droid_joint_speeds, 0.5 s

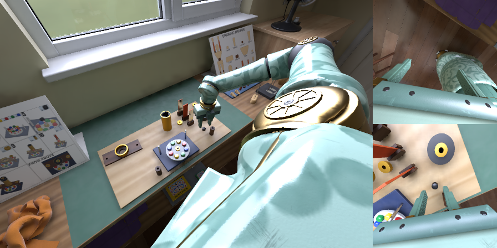R joints 53 88 -77 107 -121 68 37, 344 -485 783, 0 1 -100, -55 -83 -1, 39. L joints -19 5 8 123 47 -117 35, 243 297 673, 0 0 -100, 0 -100 0, 110. Torso joints 293. Base. Head -52 49. Camera 131 -62 1325, 40 -52 -76, -79 -61 0

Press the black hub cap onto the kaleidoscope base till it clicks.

[-0.02, -0.03, -0.01, -0.05, 0.01, -0.04, 0.00, 0.65, 0.00, 0.00, 0.00, 0.00, 0.00, 0.00, 0.00, 0.00, 0.000, 0.000, 0.000, 0.000, 0.00, 0.00]
